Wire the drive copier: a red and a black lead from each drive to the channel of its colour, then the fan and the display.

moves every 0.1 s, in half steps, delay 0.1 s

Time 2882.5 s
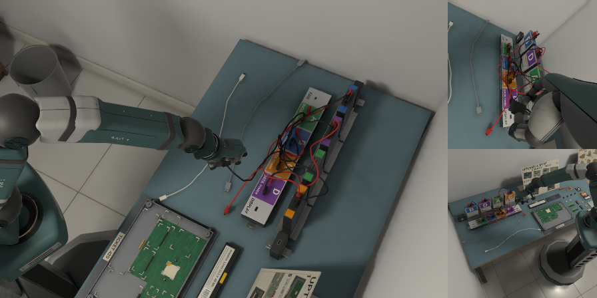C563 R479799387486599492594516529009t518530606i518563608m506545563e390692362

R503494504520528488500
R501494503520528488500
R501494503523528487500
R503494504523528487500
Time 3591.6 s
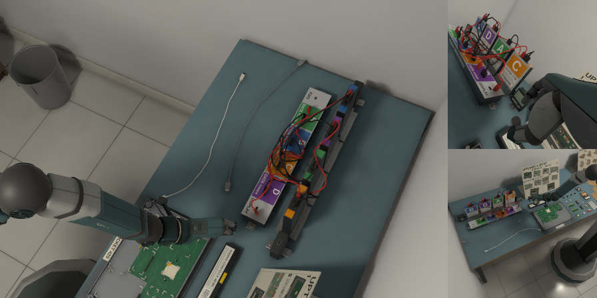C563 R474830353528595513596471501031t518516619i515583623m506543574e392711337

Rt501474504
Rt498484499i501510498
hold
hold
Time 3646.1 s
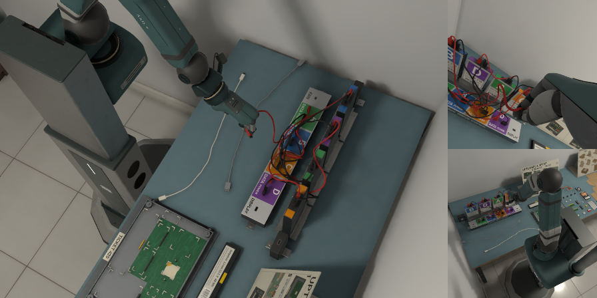C563 R494789409509600502580494440000t508546623i518543623m506544566e422666447

R480538483502504506500
R473548478504506507500
R464562476506508510500
R457572474506510513500
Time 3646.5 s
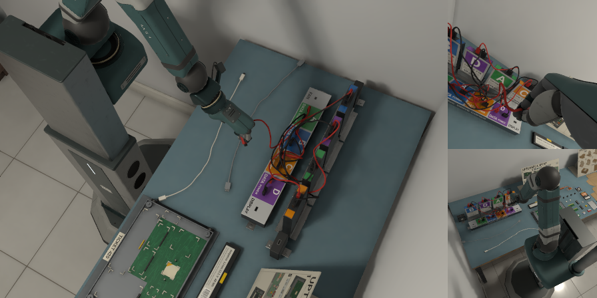C563 R489799406505600504578499437000t508545623i518543623m506544566e428670441

R451576474507510515500
R449572478508510512500t507503499i500498499
R466546487504506507500t507504499
Rt507505499i500497499m500500499
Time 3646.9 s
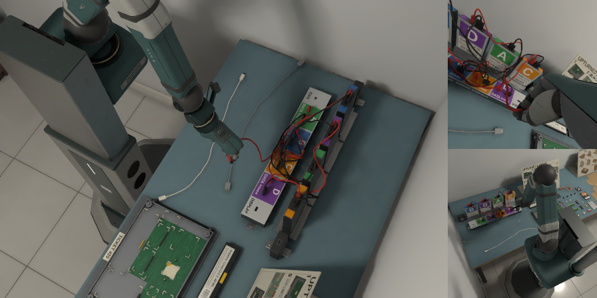C563 R479814402496599510573510432000t508545623i518543623m506544566e434676432

hold
Rm500500498
hold
Rm500500498
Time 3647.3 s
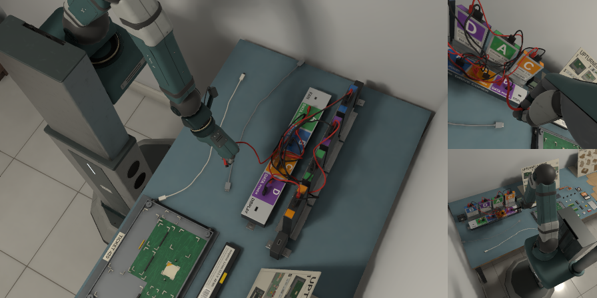C563 R478815401495599510573510432000t508545623i518542622m506545564e434676432

Rt508506499i501497499
R499508496500502500500
R495520488
R489536484501504502500i500496498
R483552480501506502500
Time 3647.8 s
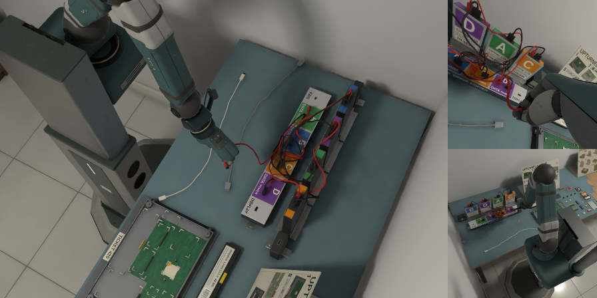C563 R477817400495599510572510431000t509546623i519542623m506545563e436679428

R475558480500508500500t507507498
R464558483502512499500i501495498
R457548492502514499500
R453532503502516496500m500501499
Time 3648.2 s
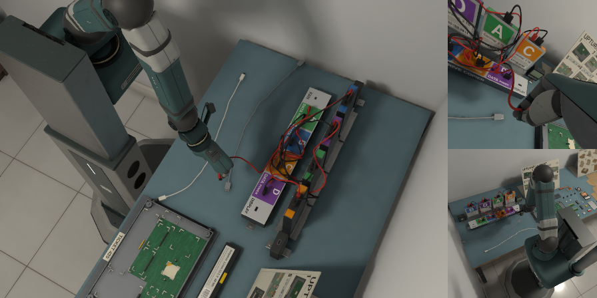C563 R471829396496599512566511426000t508545623i518542623m506544563e440688419

R458518510502514496500
R464512510503512497500
R474508507502510499500
hold
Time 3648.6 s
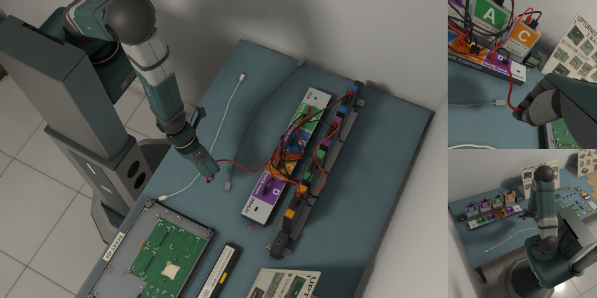C563 R463833398500599513559511420000t508545623i519542622m506545562e440691416

hold
hold
R495504497t507508498
R489508493498500501500
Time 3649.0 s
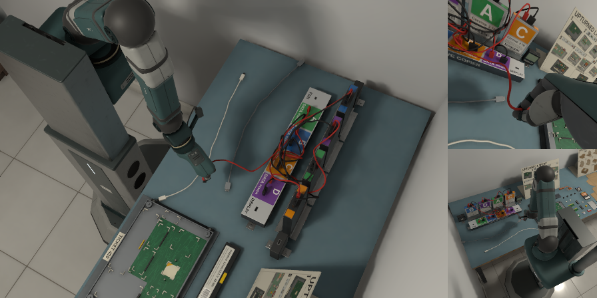C563 R462834398500599513558511419000t508545623i519542622m506545562e440691415

R492506494i501495498
hold
hold
hold
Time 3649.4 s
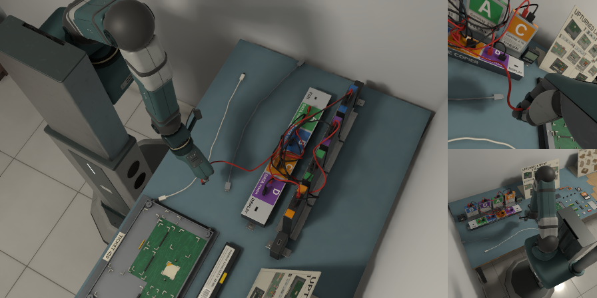C563 R461835397499599513558511419000t509546623i520541622m506545562e439692414

hold
R495500497498500501500
R489500493
R492500494500500503500
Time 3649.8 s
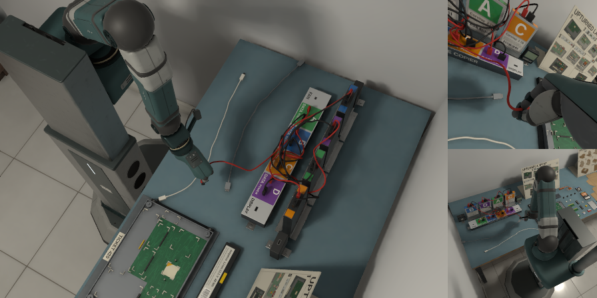C563 R460835397499599512558511419000t509546623i520541622m506545562e439692414

hold
hold
hold
R495500497
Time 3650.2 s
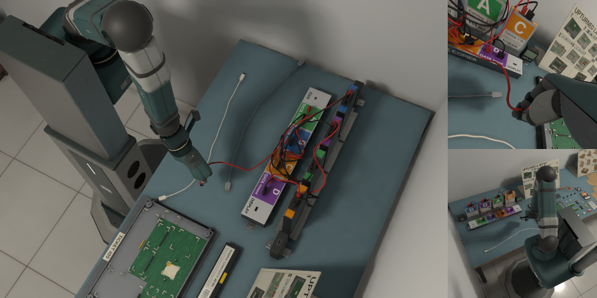C563 R460835396498599513558511419000t509546623i520541622m506545562e438692414

R489500493498500501500
hold
hold
R499500498
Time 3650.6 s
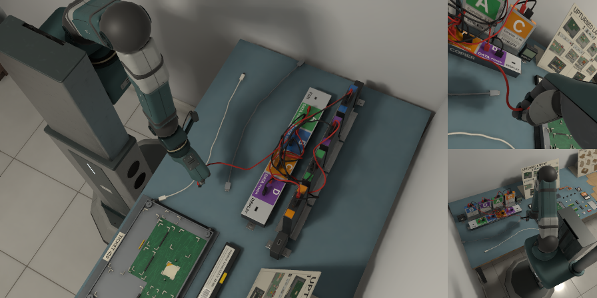C563 R458835395497599512558511419000t509546623i520541622m506545562e438692413

hold
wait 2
R495498497498500501500
R489498493
R492500494
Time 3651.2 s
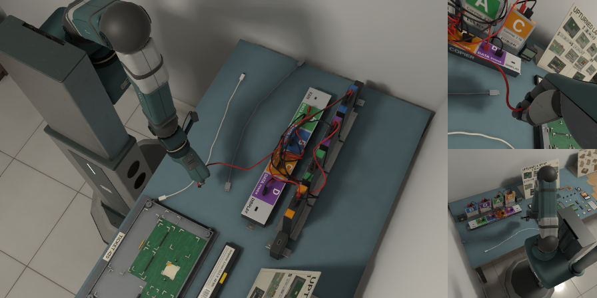C563 R457835395497599511558511419000t509546623i520541622m506545562e437691412

hold
R500500500
hold
R498500501498498501500
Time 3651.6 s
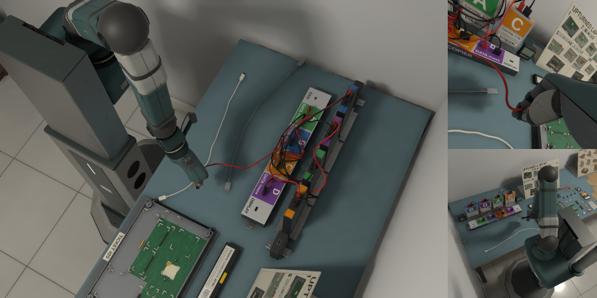C563 R457835394497599511558511419000t509546623i520541622m506545562e437691412

R495500497495492504500
R492500494495488507500
R493500495497490505500
hold
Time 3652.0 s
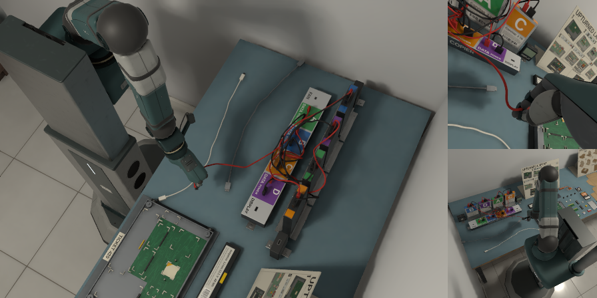C563 R455835393493599508562511423000t509546623i520541622m506545562e436691412

hold
hold
hold
R510500512500496500500
R521500524502494499500
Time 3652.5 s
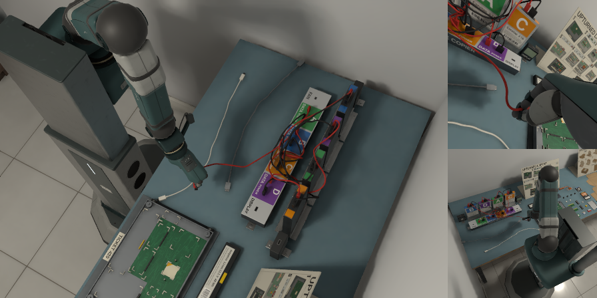C563 R456835394492599508563511424000t509546623i520541622m506545562e437691412

R530500538502490499500
R536500548502488496500
R543500563502484496500
R548500575503482497500
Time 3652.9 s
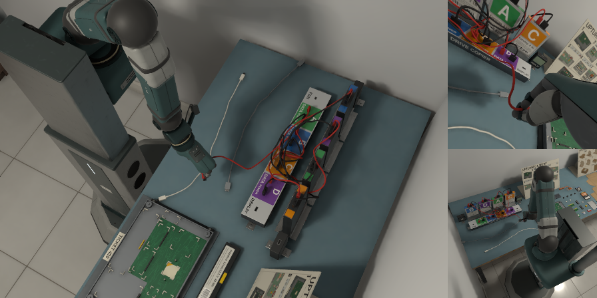C563 R463835404494599508570510430000t509546623i520541622m506545562e443691418

R550500583505480496500
R545498583505480496500
R527500556
R511500522502496499500
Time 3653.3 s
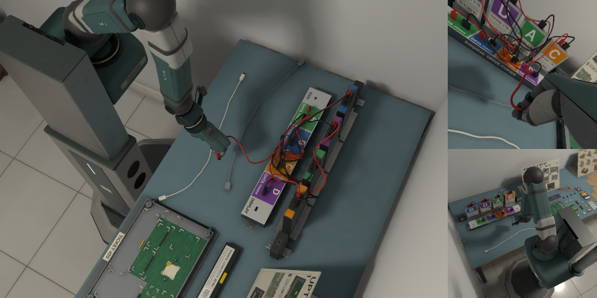C563 R471835419494599510579511439000t509546623i520541622m506545562e450691427

hold
hold
hold
hold
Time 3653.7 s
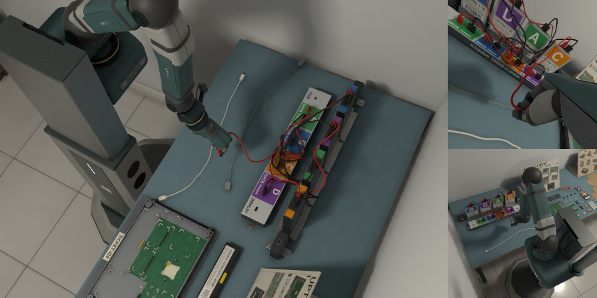C563 R472835419494599510579511440000t509546623i520541622m506545562e451692428

R501500502
hold
hold
hold
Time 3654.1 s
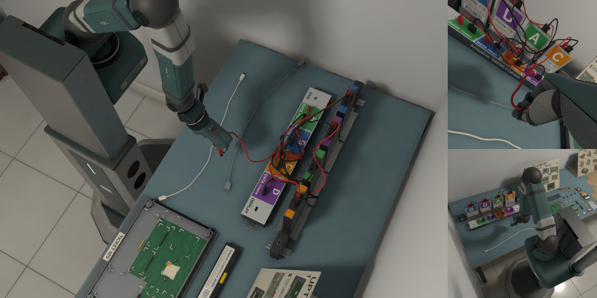C563 R472835419495599510579511440000t509546623i520541622m506545562e451692428

hold
B500500498
B500500496
B500500493
B500500491
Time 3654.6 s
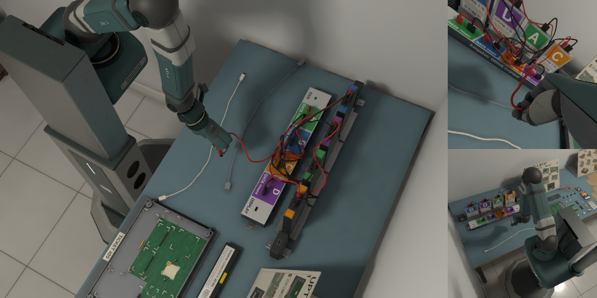C563 R472835418495599510578511439000t509546623i520541622m506545562e451692427

B500500488
B500500487
B500500485
B500500484
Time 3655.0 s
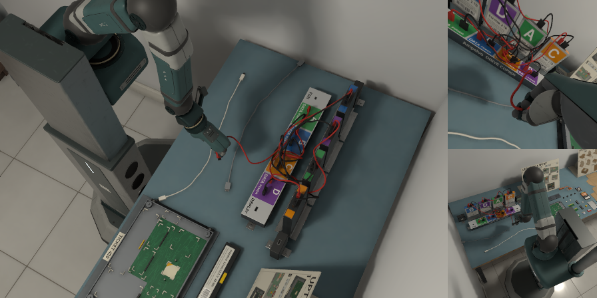C563 R470835415495599511576511436000t509546623i520541622m506545562e450692425

B500500483
B500500483
B500500483
B500500483
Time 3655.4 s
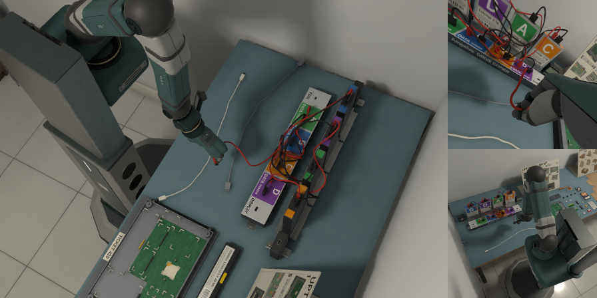C563 R468835411496599511573511432000t509546623i520541622m506545562e448692422

B500500484
B500500486
B500500488
B500500490
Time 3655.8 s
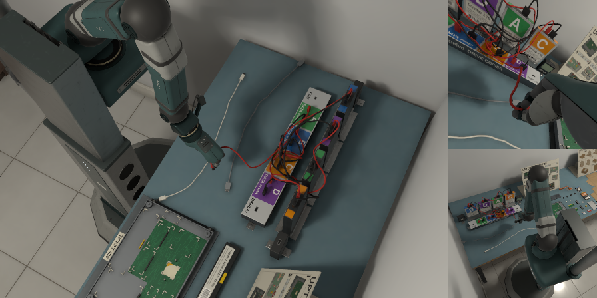C563 R467835408496599511570511429000t509546623i520541622m506545562e447692419

B500500493
B500500495
hold
B500500498
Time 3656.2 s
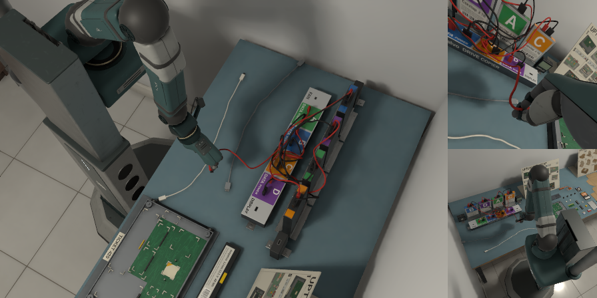C563 R466835406496599511568511428000t509546623i520541622m506545562e446692418

B500500497
B500500494
B500500491
B500500489
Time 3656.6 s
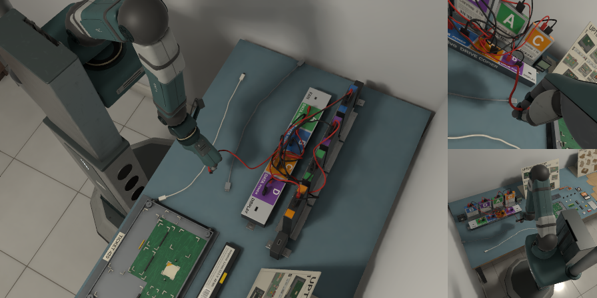C563 R465835405496599511567511427000t509546623i520541622m506545562e446692417

B500500487
B500500485
B500500484
B500500483
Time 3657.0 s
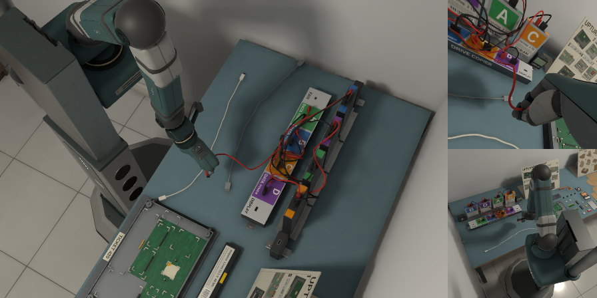C563 R463835402497599511564511424000t509546623i520541622m506545562e444692415

B500500483
B500500483
B500500485
B500500486
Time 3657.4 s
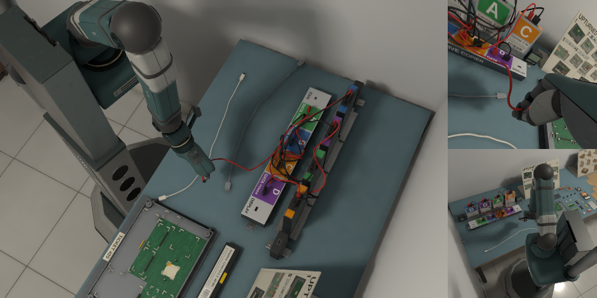C563 R461835398497599511560511421000t509546623i520541622m506545562e442692412

B500500487
B500500489
B500500492
B500500495
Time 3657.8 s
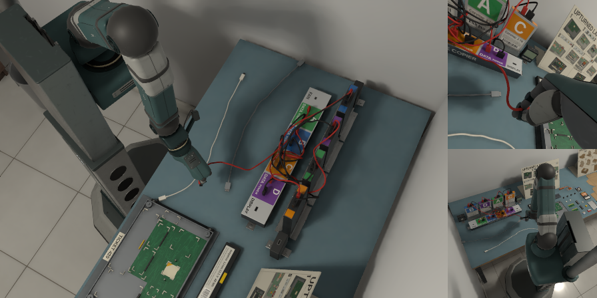C563 R459835396498599512558511419000t509546623i520541622m506545562e441692410

hold
hold
hold
R498500499499498502500
R497498498
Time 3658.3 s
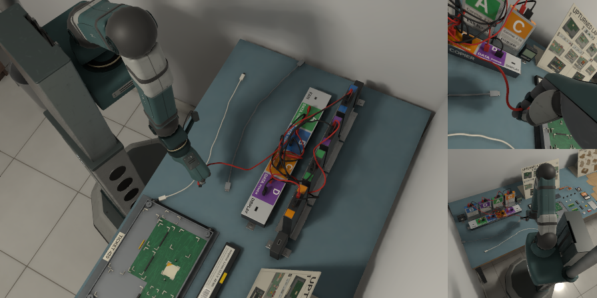C563 R459835395498599511557511419000t509546623i520541622m506545562e441692410

hold
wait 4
R498500499
hold
hold
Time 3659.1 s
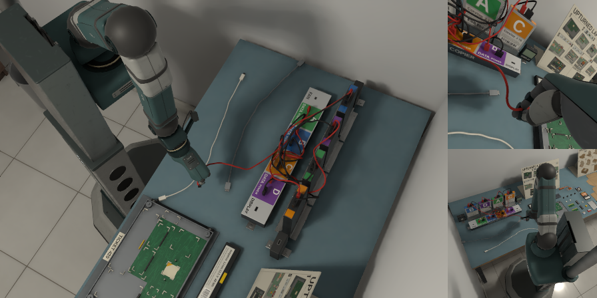C563 R458835395497599511558511419000t509546623i520541622m506545562e440691410

hold
R497500498499498502500
R493500496
hold
hold
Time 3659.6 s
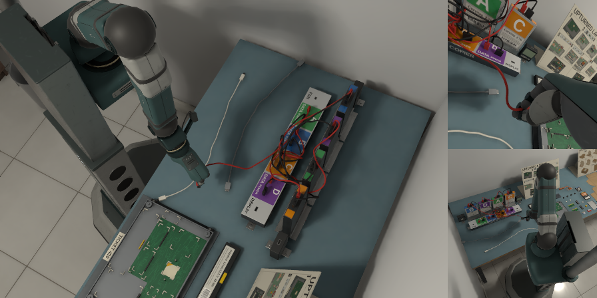C563 R457835395496599510559511420000t509546623i520541622m506545562e440691409

R498500499
hold
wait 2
R495500497499500502500
R490500494
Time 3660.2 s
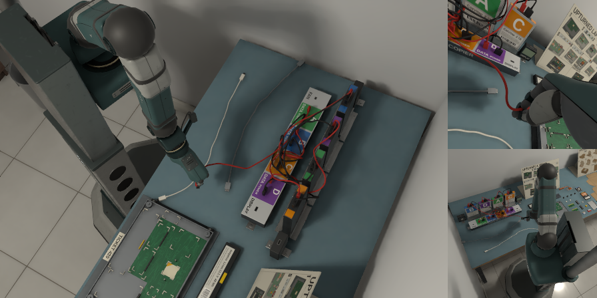C563 R457835394496599510559511420000t509546623i520541622m506545562e440691409

hold
hold
hold
hold
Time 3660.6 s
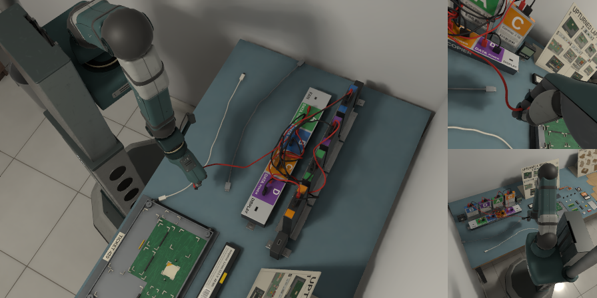C563 R456835394495599510558511420000t509546623i520541622m506545562e439691409

R493500496497500501500
R488500493
R492500495
hold
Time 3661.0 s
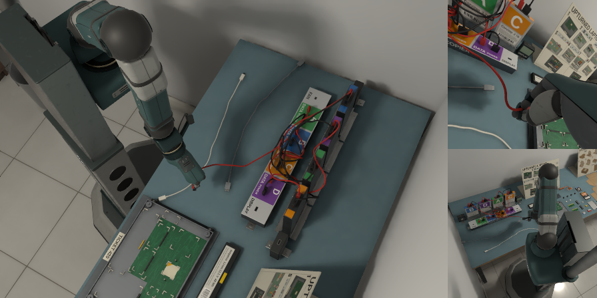C563 R454835393495599509558510419000t509546623i520541622m506545562e438691408

hold
hold
R494500494499500502500
R491500492
R492498495
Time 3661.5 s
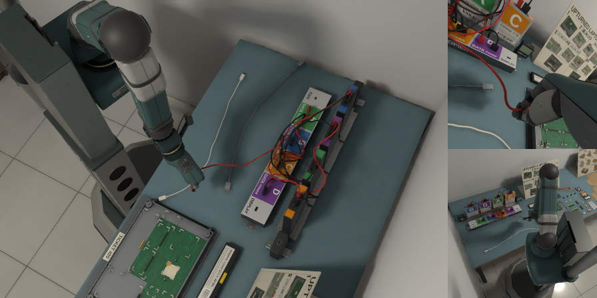C563 R453835392494599508558510419000t509546623i520541622m506545562e437691407

hold
R500500500
hold
hold
hold
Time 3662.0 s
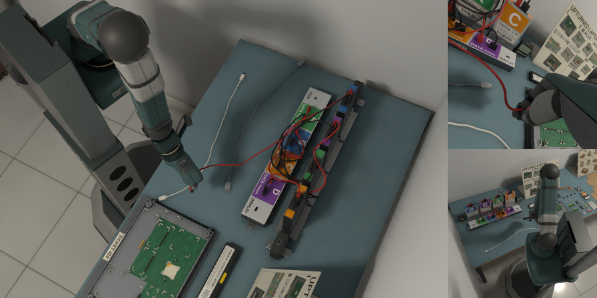C563 R453835391494599508558510419000t509546623i520541622m506545562e437691407

R493500496
R490500494499502502500
R492500495
hold
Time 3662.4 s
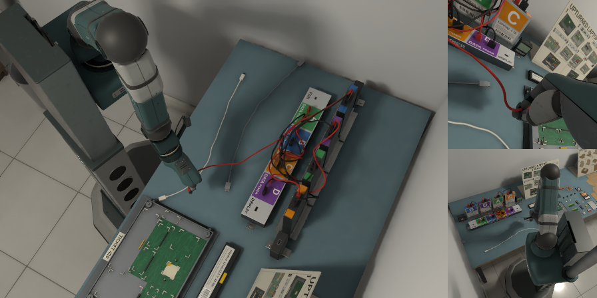C563 R451835390493599508557510419000t509546623i520541622m506545562e436691406

hold
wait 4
R497500498499498502500
R495500497
hold
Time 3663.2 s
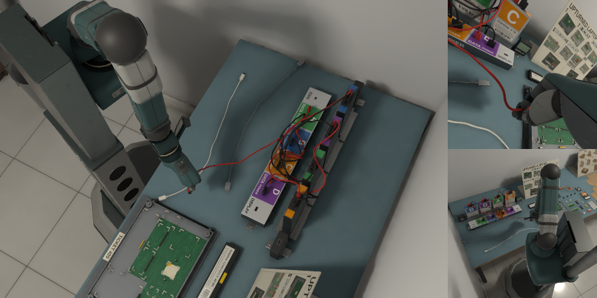C563 R451835390493599507558510419000t509546623i520541622m506545562e436691406

R498498499
hold
hold
hold
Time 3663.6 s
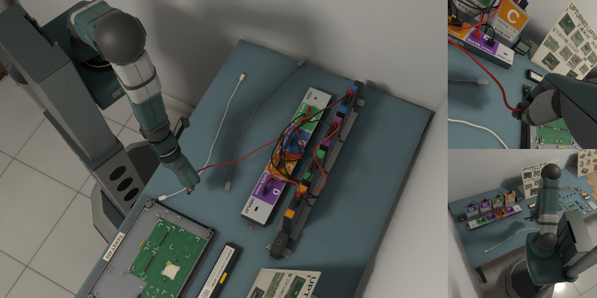C563 R450835390492599507558510419000t509546623i520541622m506545562e435691406

R497500498499500502500
R496500495499498502500
R496500495
R498500499
hold
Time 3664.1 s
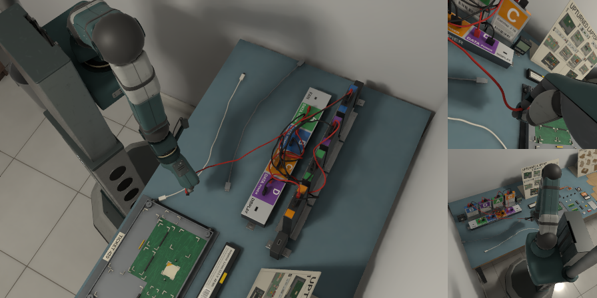C563 R450835389492599507559510420000t509546623i520541622m506545562e435691406

hold
R497500498500502500500
R493500496
hold
hold
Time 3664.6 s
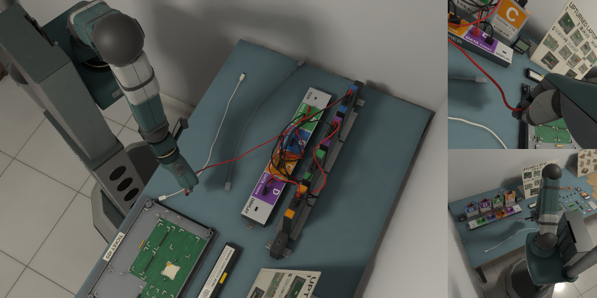C563 R449835389492599507558510419000t509546623i520541622m506545562e434691405

hold
R497500498
R493500496499500502500
hold
hold
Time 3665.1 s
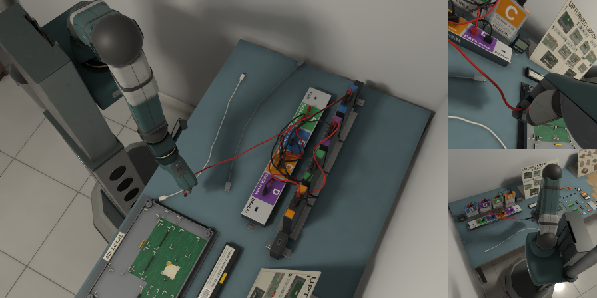C563 R448835388491599506558510419000t509546623i520541622m506545562e434691405

hold
R498500496499498502500
R496500495
R495498497
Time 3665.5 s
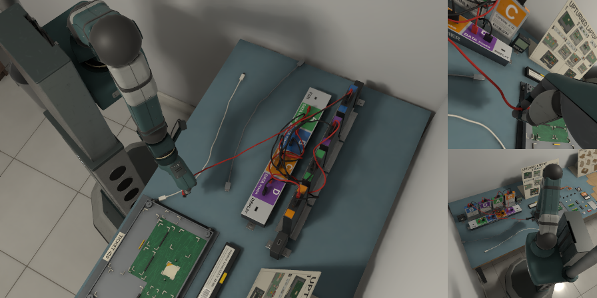C563 R448835388490599506558511420000t509546623i520541622m506545562e433691405

hold
R500500500
hold
hold
R497500498
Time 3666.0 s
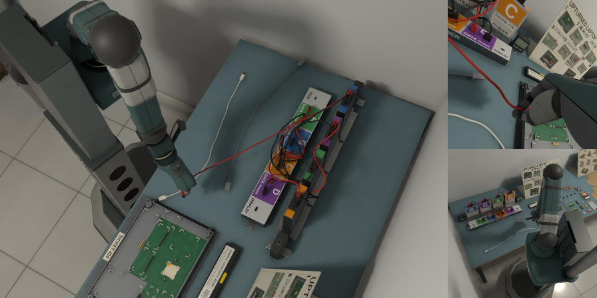C563 R447835387490599506558511419000t509546623i520541622m506545562e433691405

R493500496500502500500
hold
hold
Rt507506498i499497498
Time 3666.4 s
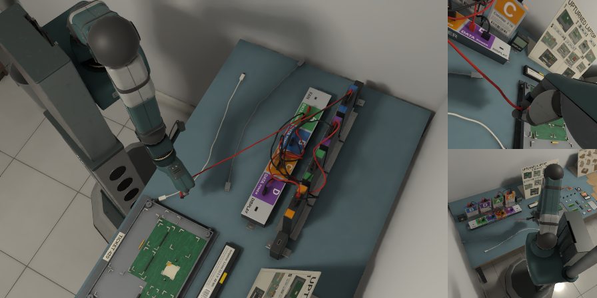C563 R446835387490599506558511419000t509546623i520541622m506545562e433691404

Rt507503499i499500500m500500501
Rt507502500i499502501m500499502
Rt507502500m500499503
Rm500499503
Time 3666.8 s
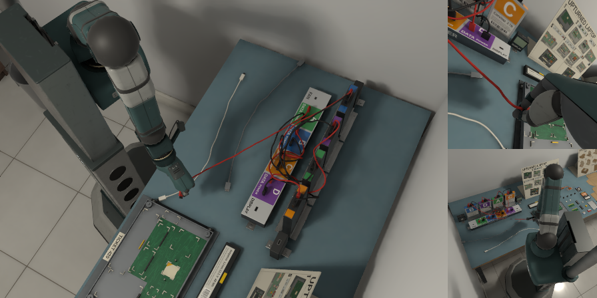C563 R446835387490599506558511419000t508545623i519542622m506545564e432691404

R510518506503500499500
R525550516507500497500
R532570520510500499500m500500501
R526570514514498504500
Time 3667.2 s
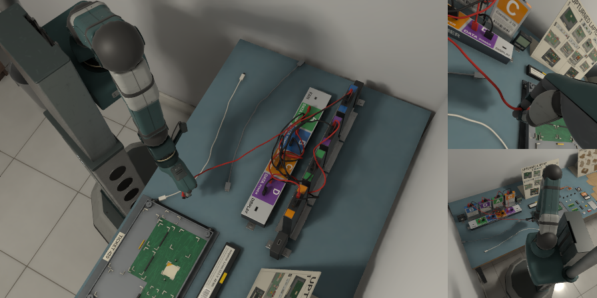C563 R450842389491599509558513419000t508545623i519542622m506544566e439700401

R520556506513500506500t507504500i500499500
R518542497508500503500t507505499i500498499m500500499
R508528498t507506499i500497499m500500498
R494514510500502500500m500500497
